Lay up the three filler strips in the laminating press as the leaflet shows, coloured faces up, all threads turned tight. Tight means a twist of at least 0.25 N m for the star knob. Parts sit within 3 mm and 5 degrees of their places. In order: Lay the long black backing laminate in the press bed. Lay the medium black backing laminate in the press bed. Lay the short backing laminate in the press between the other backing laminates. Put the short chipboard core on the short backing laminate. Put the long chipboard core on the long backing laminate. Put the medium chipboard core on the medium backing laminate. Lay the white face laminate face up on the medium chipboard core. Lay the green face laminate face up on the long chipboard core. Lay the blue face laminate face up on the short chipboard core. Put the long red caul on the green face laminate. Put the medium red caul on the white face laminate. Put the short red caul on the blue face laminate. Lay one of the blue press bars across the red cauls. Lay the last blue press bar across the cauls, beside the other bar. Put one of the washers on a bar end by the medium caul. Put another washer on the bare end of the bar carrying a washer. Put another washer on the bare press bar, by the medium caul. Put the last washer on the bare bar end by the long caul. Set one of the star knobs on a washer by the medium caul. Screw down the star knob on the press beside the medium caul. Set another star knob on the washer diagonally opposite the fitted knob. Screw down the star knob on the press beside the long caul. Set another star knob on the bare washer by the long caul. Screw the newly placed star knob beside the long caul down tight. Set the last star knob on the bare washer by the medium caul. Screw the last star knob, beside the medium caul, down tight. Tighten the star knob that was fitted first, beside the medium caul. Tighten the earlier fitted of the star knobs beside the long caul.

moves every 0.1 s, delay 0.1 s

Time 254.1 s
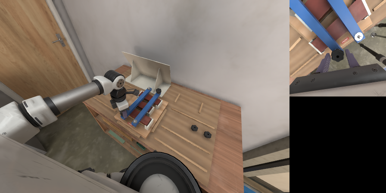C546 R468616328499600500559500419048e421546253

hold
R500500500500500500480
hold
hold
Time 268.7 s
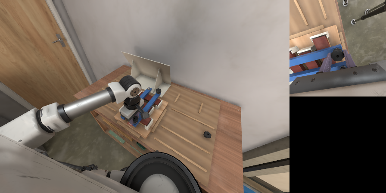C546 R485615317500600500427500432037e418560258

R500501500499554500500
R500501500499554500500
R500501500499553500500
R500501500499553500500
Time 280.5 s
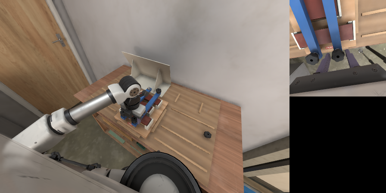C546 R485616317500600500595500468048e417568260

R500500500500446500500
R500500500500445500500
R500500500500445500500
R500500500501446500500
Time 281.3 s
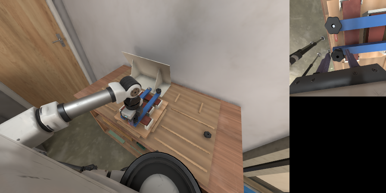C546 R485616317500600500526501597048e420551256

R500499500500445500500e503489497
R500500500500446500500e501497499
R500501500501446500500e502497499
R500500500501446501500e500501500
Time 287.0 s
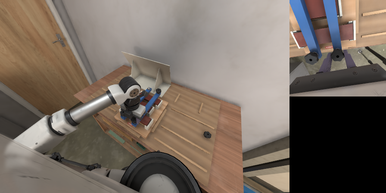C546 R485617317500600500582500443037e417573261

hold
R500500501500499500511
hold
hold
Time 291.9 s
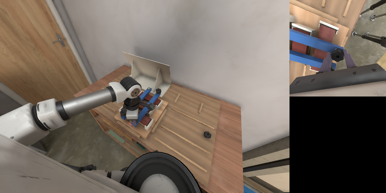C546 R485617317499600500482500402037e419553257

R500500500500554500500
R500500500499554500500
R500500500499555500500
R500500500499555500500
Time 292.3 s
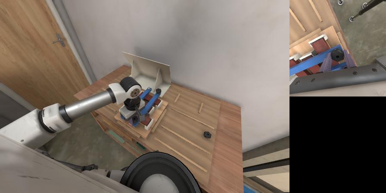C546 R485617317499600500416500446037e418561258

R500500500499554500500
R500500500499554500500e497521505
R500500500499554500500
R500500500499554500500e500509504
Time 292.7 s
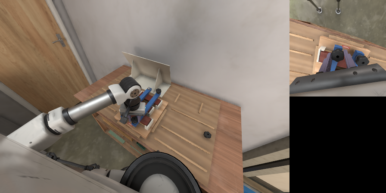C546 R485617317500600500403500525037e417570260

R500500500499555500500e500496500
R499500500499555500500
R499500500499554500500e500502501
R500500500499554500500e500493499
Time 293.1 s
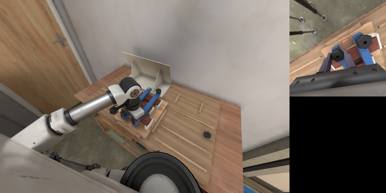C546 R485617317500600500453500588037e417571260

R500500500499554500500
R499500500499555500500
R499500500499555500500e501497501
R499500500499554500500
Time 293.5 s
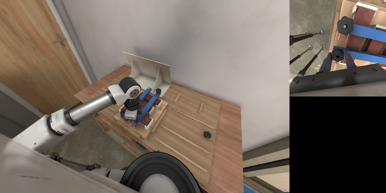C546 R485617317500600500533500594037e417571260

R499500500499554500500e501503503
R499500500499555501500e501493501
R500500500499555501500e501492502
R499500500499554501500
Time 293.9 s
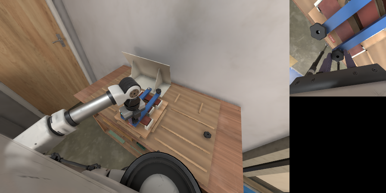C546 R485617317500600500592500540037e417570260

R499500500499554501500e500495501
R499500500500554501500e501493500
R500500500500553501500
R500500500500536501500
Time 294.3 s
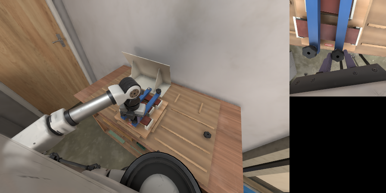C546 R485617317500600500592500461037e417572261

R500500500500515501500
hold
hold
R500500500500500501511
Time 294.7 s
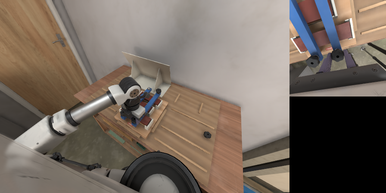C546 R485617317500600500581500441037e417573261

hold
hold
hold
R499500500500498500500
R499500500500481500500
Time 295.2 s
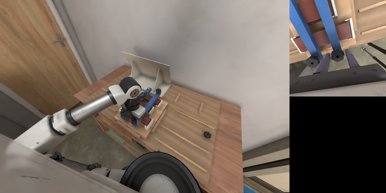C546 R485617317500600500581500442048e417573261

R500500500500459500500
R501500500500448500500
R500500500500445500500
R500500500500445500500
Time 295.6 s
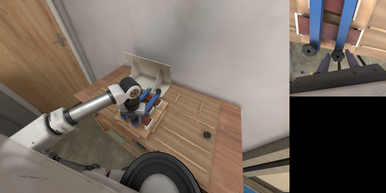C546 R485617317500600500600500509048e417567259

R500500500500445500500e503478495
R500500500500445501500
R500500500500445500500
R500500500500445500500
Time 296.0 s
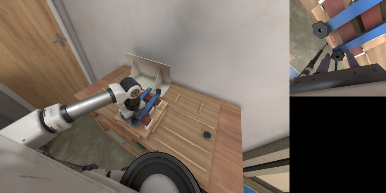C546 R485617317500600500561501580048e418557258

R499499500500445500500
R500499500501445500500
R500500500501445500500
R500500500500445500500e503491499
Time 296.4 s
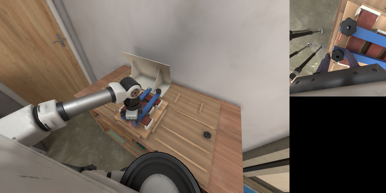C546 R485617317500600500482500598048e421549256

R500500500500445500500e501497500
R500500500500445500500e499505501
R500500500500445500500e499503500
R500500500500445500500e501499500
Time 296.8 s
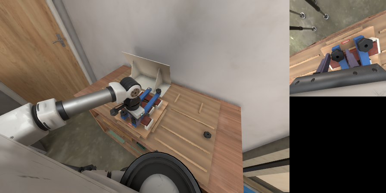C546 R485617317500600500415500553048e421549256

R500500500500444501500e499500500
R500500500500444501500
R500500500501447500500e500503500
R500500500501464500500
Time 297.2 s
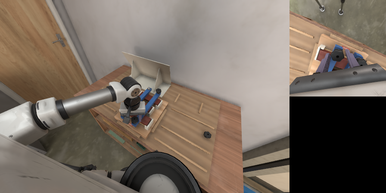C546 R485617317500600500404500473048e421548256

R500500500500485500500
Re499502501
R500500500500500500480
hold
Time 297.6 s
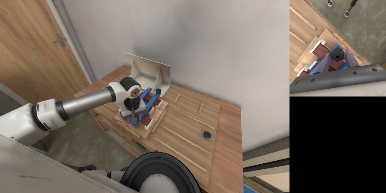C546 R485617317500600500408500460048e420550256

hold
hold
hold
hold
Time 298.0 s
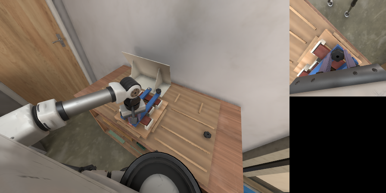C546 R485617317500600500408500460037e420550256

R500500500500502500500
R500500500500519500500
R500500500500541500500
R500500500500552500500
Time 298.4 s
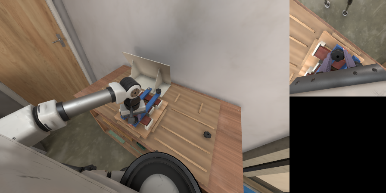C546 R485617317500600500401500490037e419553256

R500500500500554500500
R500500500500555500500
R500500500499555500500
R499500500499555500500
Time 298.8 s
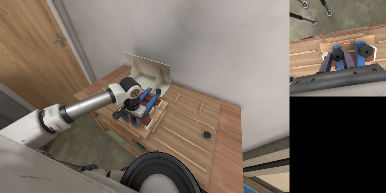C546 R485617317500600500425500566037e418561259

R499500500500554500500
R499500500500543500500
R499500500499530500500
R499500500499523500500
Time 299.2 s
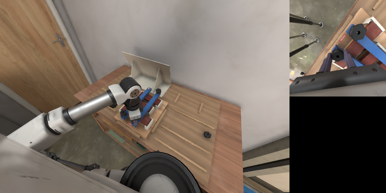C546 R485617317500600500479500598037e417567260

R499500500499521500500
R499500500499521500500
R499500500499521500500
R499500500499517500500
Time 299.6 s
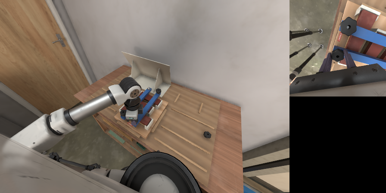C546 R485617317500600500510500599037e417570260

R499500500499511500500
R499500500499508500500
R499500500499507500500
R499500500499507500500
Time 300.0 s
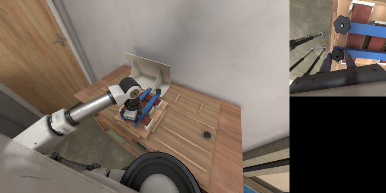C546 R485617317500600500524500597037e417571261

R499500500499507500500
R499500500499508500500
R499500500499508500500
R499500500500507500500
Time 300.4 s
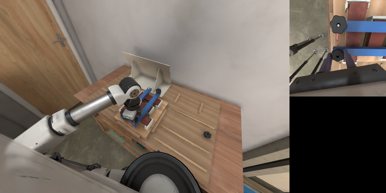C546 R485617317500600500534500594037e417572261

R499500500500507500500e501493499
R499500500500508500500e502487498
R499500500500508500500e502488498
R499500500500507500500
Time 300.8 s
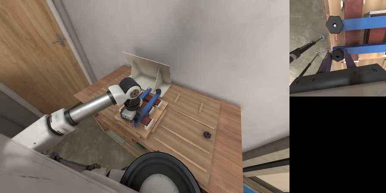C546 R485617317500600500544500590037e417569260

R499500500500507501500
R499500500500507501500
R499500500499508500500
R499500500499508500500
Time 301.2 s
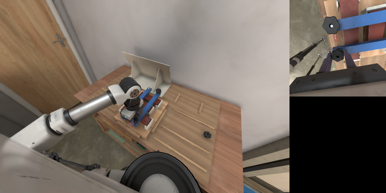C546 R485617317500600500553500585037e417569260

R499500500500508500500
R499500500500508501500
R499500500500507501500
R499500500500507500500
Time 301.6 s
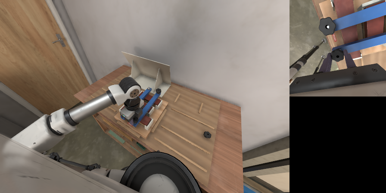C546 R485617317500600500561500579037e417570260

R499500500500508500500
R499500500500508500500
R499500500500508500500
R499500500500512500500
